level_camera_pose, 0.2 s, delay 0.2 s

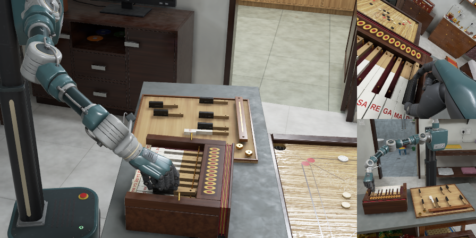R -25 833 1107, 13 99 10, 97 -11 -22, 34, tips 17 14 124, 22 83 126, 6 44 75, -10 40 66, -21 39 59. Base. Camera 960, 1 49 87, 100 -2 0
R494708527513599510597489478034t500500500i500500500m500500500r500500500l500500500 B500500500

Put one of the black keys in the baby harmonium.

R494709528505600501597496476019t500509499i500492499r500501500
